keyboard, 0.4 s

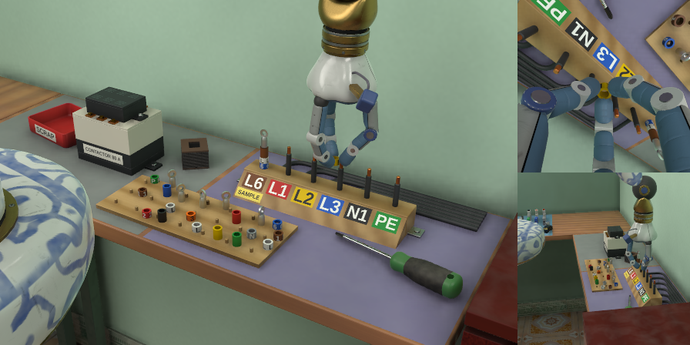R 109 428 832, -1 100 0, -96 -1 29, 10, tips 0 -13 147, 12 7 147, -12 7 147. Base. Camera 1243, 0 48 88, 100 -1 0

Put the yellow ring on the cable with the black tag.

> d39 s4 x4
